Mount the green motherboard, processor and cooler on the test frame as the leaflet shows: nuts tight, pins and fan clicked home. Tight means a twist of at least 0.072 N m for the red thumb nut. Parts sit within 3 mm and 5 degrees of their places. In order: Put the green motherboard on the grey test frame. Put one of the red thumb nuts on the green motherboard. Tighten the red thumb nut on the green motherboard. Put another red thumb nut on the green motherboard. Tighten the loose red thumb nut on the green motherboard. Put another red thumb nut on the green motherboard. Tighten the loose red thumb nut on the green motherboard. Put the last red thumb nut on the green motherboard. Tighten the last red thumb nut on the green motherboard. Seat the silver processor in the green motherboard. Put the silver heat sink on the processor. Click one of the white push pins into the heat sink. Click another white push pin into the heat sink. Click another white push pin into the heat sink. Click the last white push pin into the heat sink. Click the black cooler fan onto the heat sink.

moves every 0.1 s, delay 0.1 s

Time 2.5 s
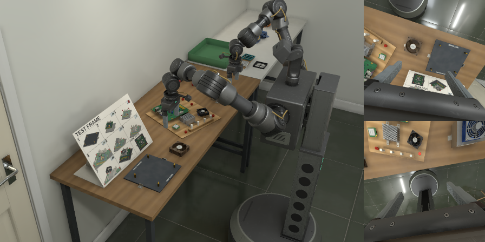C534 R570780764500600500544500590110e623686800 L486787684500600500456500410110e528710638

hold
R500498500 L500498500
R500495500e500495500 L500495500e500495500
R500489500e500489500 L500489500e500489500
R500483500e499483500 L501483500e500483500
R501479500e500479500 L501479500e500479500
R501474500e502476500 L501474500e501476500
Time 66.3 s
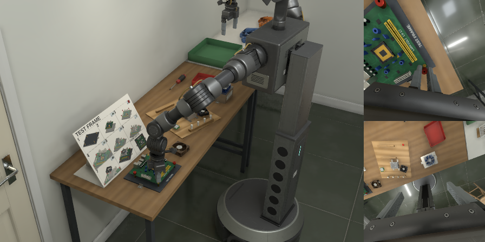C534 R567724815500600500561500579110e625630839 L470832627500600500529500404014e515718626

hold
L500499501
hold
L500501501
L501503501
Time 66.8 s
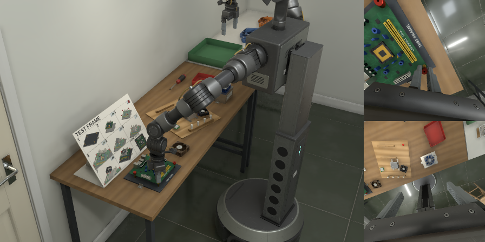C534 R567724815500600500561500579110e625630839 L470832627500600500529500404014e515718626

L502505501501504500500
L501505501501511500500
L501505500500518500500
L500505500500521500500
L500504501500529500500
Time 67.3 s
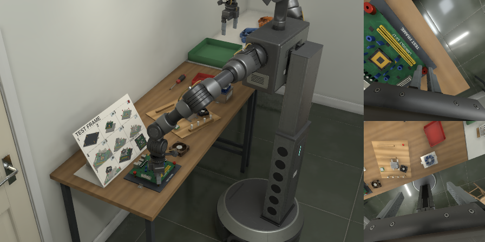C534 R567724815500600500561500579110e625630839 L471834627500600500513500401014e514719626

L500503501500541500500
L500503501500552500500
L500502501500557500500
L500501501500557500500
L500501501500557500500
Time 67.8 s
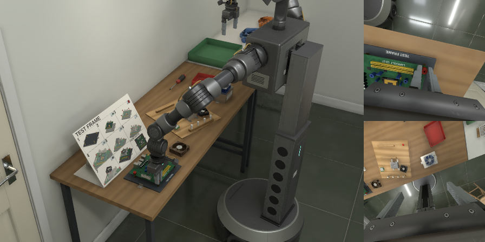C534 R567724815500600500561500579110e625630839 L471834627500600500442500418014e514719627

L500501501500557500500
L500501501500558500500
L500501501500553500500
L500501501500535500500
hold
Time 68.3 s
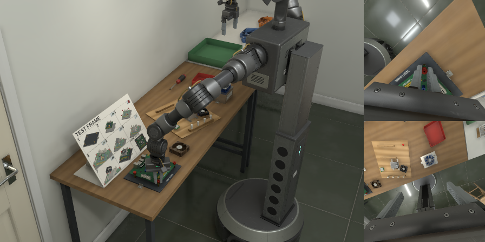C534 R567724815500600500561500579110e625630839 L471834627500600500400500499014e514719627

hold
hold
L500501501500500500510
L500501501500500500504
L500501499
L501501492
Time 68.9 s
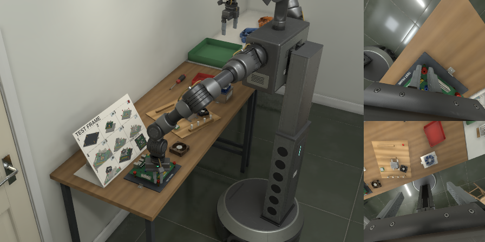C534 R567724815500600500561500579110e625630839 L471835627500600500400500502021e514719627

L501500485
L503499486
L504499498
L503499518
L500499532
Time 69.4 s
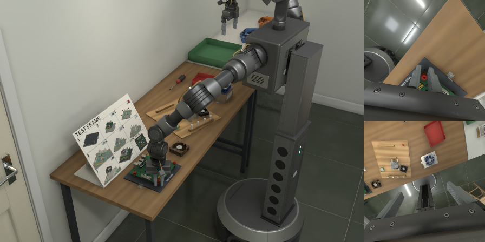C534 R567724815500600500561500579110e625630839 L472835623500600500400500501018e514719626

L497499531
L495499511
L495499484
L498500469
L504501471
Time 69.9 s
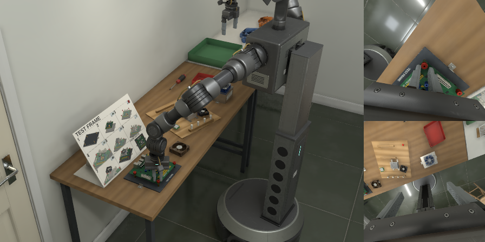C534 R567724816500600500561500579110e625630839 L470834628500600500400500501019e513719627

L506501490500500500500
L506500516
L501499532
L497498531
L495498511
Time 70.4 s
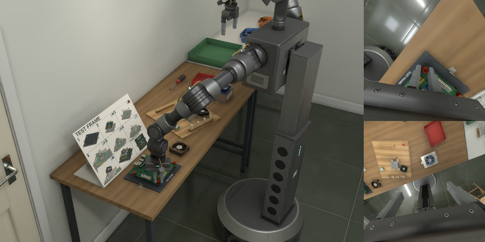C534 R566724815500600500561500579110e625630839 L471835630500600500400500501018e514719626

L495499484
L499501468
L504501471
L506501490
L506500517
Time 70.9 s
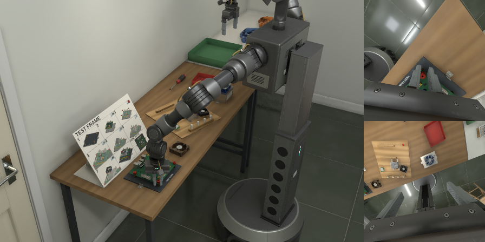C534 R567724815500600500561500579110e625630839 L471835623500600500400500501018e514719626

L502499532
L498498530
L495498511
L495499484
L498501469
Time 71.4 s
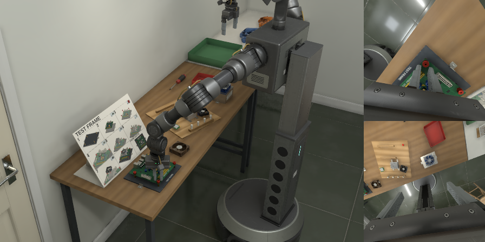C534 R567724816500600500561500579110e625630839 L470834630500600500400500501019e513719627

L504501471
L506501490
L506500516
L501499533
L497498531
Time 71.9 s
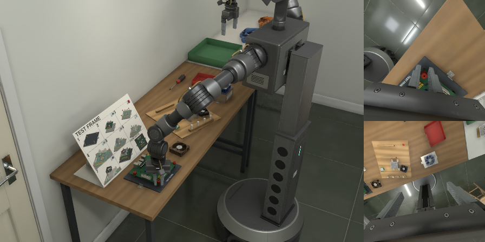C534 R567724814500600500561500579110e625630839 L471835626500600500400500501019e514719626

L495498511
L495499483
L499501468
L504501470
L506501490
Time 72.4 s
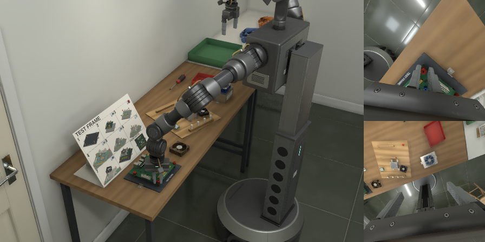C534 R567724815500600500561500579110e625630839 L470835623500600500400500501018e513719627

L506500517
L502499533
L498498530
L496498511
L495499484
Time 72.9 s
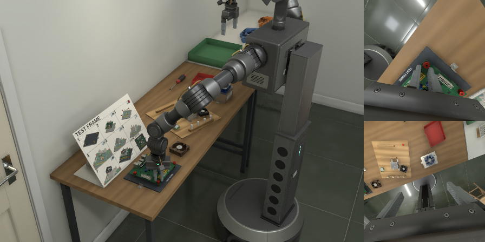C534 R567724815500600500561500579110e625630839 L471835632500600500400500501018e513719627

L498500468
L503501471
L505501490
L505500518
L502499533
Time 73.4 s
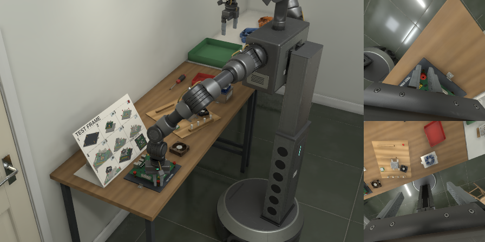C534 R567724815500600500561500579110e625630839 L471835623501600500400501501018e514719627

L498499529
L495499511
L496499484
L499500469
L504500470
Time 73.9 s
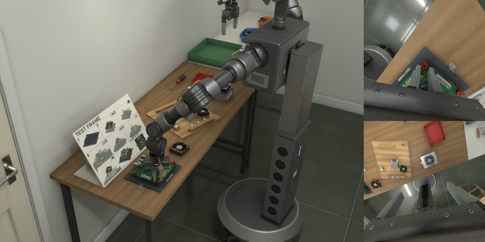C534 R567724816500600500561500579110e626630839 L470834627501600500400501501018e513719627

L505500487
L505501507
L502500517
L498499515
L498500514
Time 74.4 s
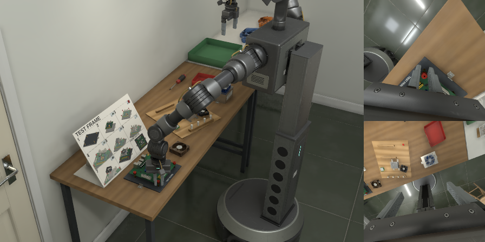C534 R567724814500600500561500580110e625630839 L471835624500600499400500500019e514718626

hold
L500500502
hold
hold
L500500499
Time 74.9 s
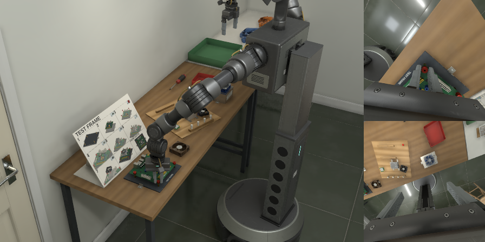C534 R567724815500600500561500579110e625630839 L471835628500600500400500501018e513719627

hold
hold
L501498500
hold
hold
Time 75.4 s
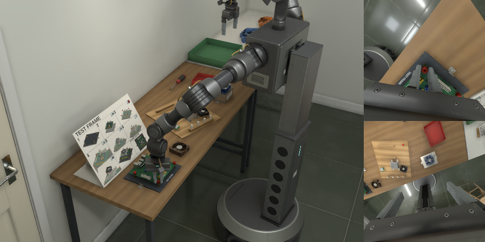C534 R567724815500600500561500579110e625630839 L471835627500600500400500501018e513719627

hold
L500500501
L500500501500500500489
hold
hold
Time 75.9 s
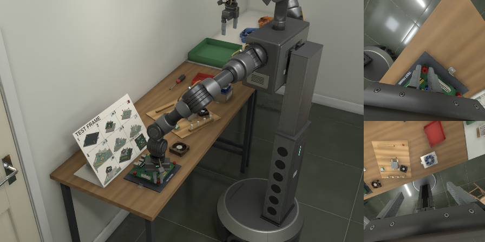C534 R567724815500600500561500579110e625630839 L471835627500600500400500501018e513719627

hold
hold
L501500500500504500500
L501500500500509500500
L501500500500516500500
L501500500500521500500
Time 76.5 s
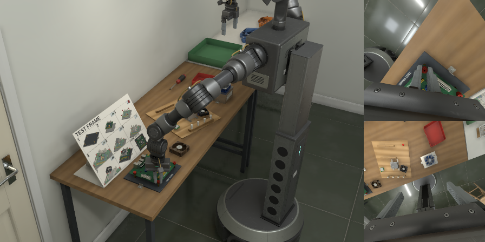C534 R567724815500600500561500579110e625630839 L471835627500600500400500508014e513719627

L501500500500522500500
L501500500500520500500
L501500501500514499500
hold
L501500501500503500500
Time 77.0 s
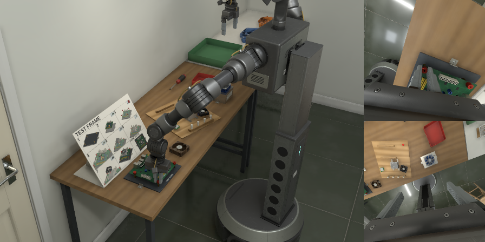C534 R567724815500600500561500579110e625630839 L471835627500600500407500537014e513719627

hold
L501500500500501500500
L501500500500500500511
hold
hold
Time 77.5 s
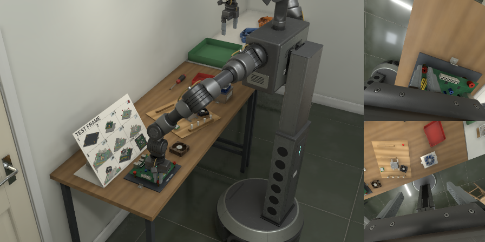C534 R567724815500600500561500579110e625630839 L471835627500600500408500538024e514719627

hold
L500497501
L500489502
L500481506
L502481519500497500500
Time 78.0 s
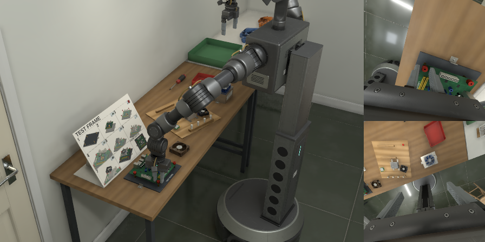C534 R567724815500600500561500579110e625630839 L471832628500600500408500538025e514718626

L505486535500494500504
L508493552500492499500
L509497563500490500500
L510500571500489500500
L510500572500488500500
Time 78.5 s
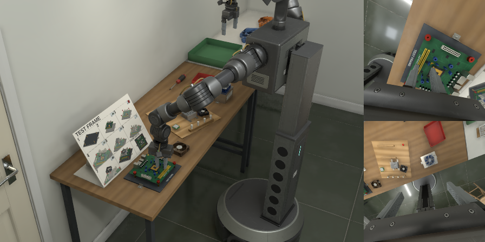C534 R567724815500600500561500579110e625630839 L475828652500600500403500525029e513717627

L510500573500489499500
L510500572500489499500
L510500572500488500500
L510500573500488500500e471521536
L511500572500488500500
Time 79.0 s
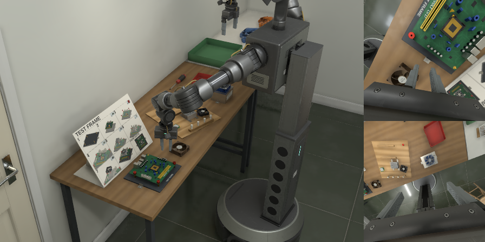C534 R567724815500600500561500579110e625630839 L480828683500600499400500508029e505725636

L510500572500489500500
L511500572500488500500
L511500573501488500500e473520557
L511500573501488499500e472508564
L511500572500489500500e473500570
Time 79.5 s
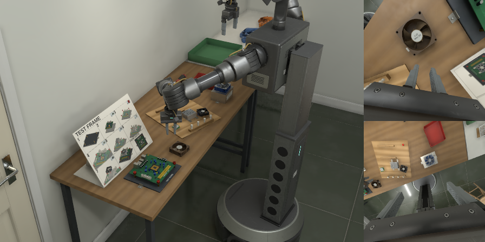C534 R567724815500600500561500579110e625630839 L487828721500600500401500487029e489736666

L510499572500488500500e477495574
L511500572500488500500e482492576
L510499572500488500500e489495575
L510499571500489500500e495494574
L511500570500489500500e502497574
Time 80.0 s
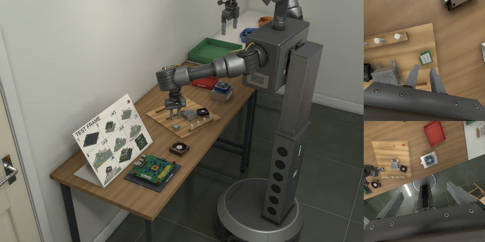C534 R567724815500600500561500579110e625630839 L492828753500600500405500470029e482734695

L510500572500488500500e508500573
L511500572500488500500e514503570
L511499572501489500500
L511499572501489500500
L510500571500489500500
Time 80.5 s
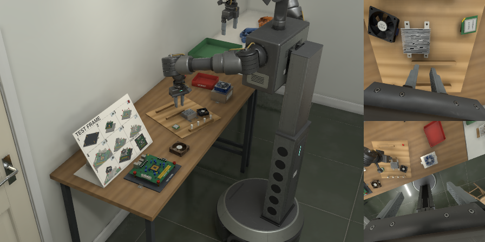C534 R567724815500600500561500579110e625630839 L497828787501600500412500452029e487734729

L510500570500489500500
L510500567500489501500
L508504556501491501500
L506509543501493501500
L502515524
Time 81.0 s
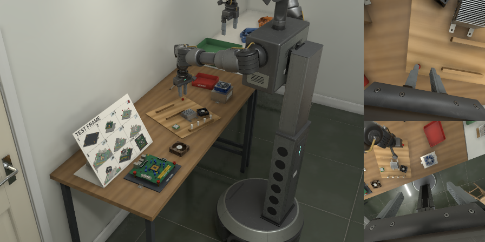C534 R567724815500600500561500579110e625630839 L503829818501600500422500438029e506736761

L501517510
L499513501
hold
hold
hold
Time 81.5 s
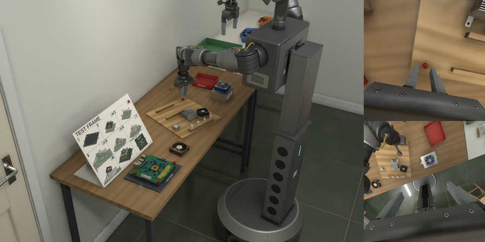C534 R567724815500600500561500579110e625630839 L503834822500600500423500436029e516740769

hold
hold
hold
L499501499
hold
hold
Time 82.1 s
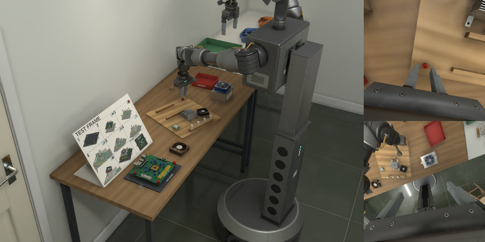C534 R567724815500600500561500579110e625630839 L503834822500600500423500436029e516740768

hold
L500506500499499500500
L500512500
L501516500
L500514500
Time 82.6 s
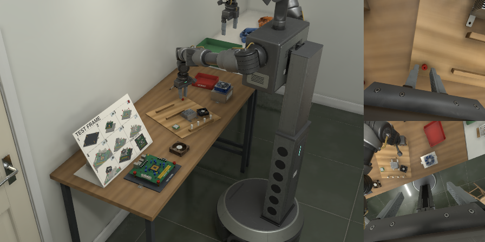C534 R567724815500600500561500579110e625630839 L503837822500600499424500435029e520742771

L500509500
hold
hold
L500500500500500500480
hold
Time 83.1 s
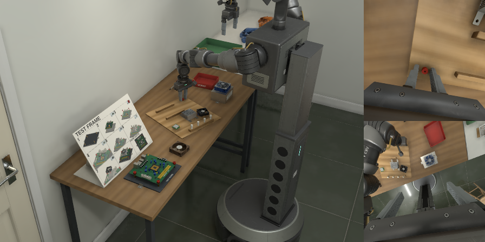C534 R567724815500600500561500579110e625630839 L503840822500600499424500435029e522744772

L500500500
hold
hold
hold
L500489499
L499478497
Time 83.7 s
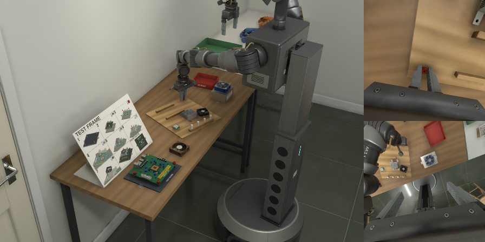C534 R567724815500600500561500579110e625630839 L503840822500600499424500435015e522744772

L495467487500497500500e460476473
L492468473500494500500
L486477453500491500500
L482489439500488499500
L478497429500486499500
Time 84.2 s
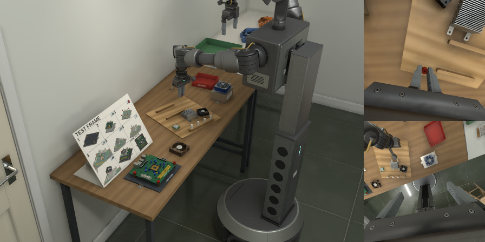C534 R567724815500600500561500579110e625630839 L498827807499600500431500428015e499736751

L477500426500485499500e463498429
L478501426500485500500e469492429
L479500427500485500500e476491430
L479500426499485500500e482494428
L478500426499485499500
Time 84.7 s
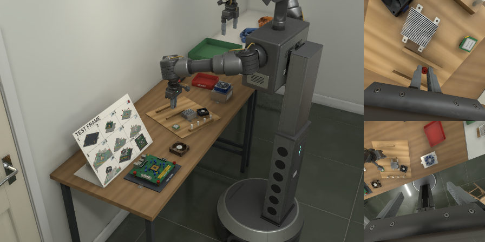C534 R567724815500600500561500579110e625630839 L488827776500600500449500414015e486735724

L478501426500485499500
L478500427500485500500
L478500427500485500500
L478500427500485500500e508491435
L478500428500485500500e512491438
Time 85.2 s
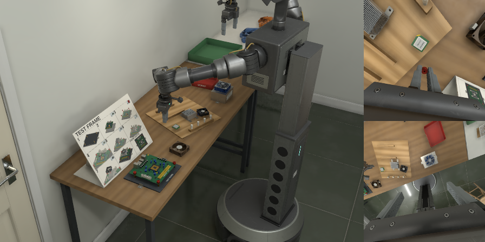C534 R567724815500600500561500579110e626631839 L475827737500600500475500403015e483732683

L478500428499485500500e515492443
L478500426499485500500
L478499427500485500500
L478500426500485501500
L478500429500485501500
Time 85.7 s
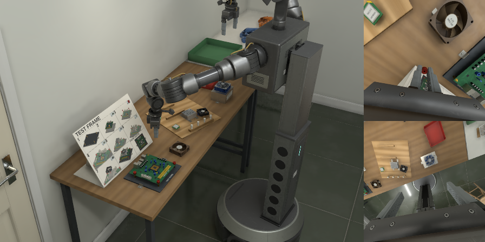C534 R567724815500600500561500579110e625630839 L463827702500600500499500400015e491728657

L481500436500487501500
L484501448500490500500
L490507466499493500500
L494512483
L498512496
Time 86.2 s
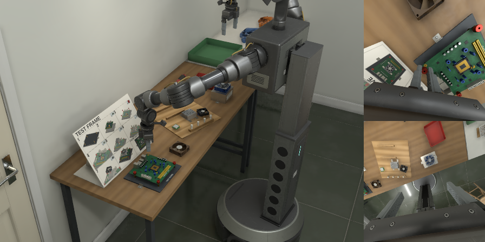C534 R567724815500600500561500579110e625630839 L456829680500600500515500401015e496727648

L500508499500500500500
L500504500
hold
hold
hold
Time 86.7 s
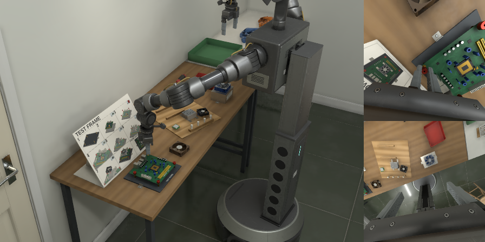C534 R567724815500600500561500579110e625630839 L456832680500600500515500401015e496728648

hold
L500501501
L500503501
L500505500500504500500
L500505500500511500500
L500505500500518500500
L500505501500521500500
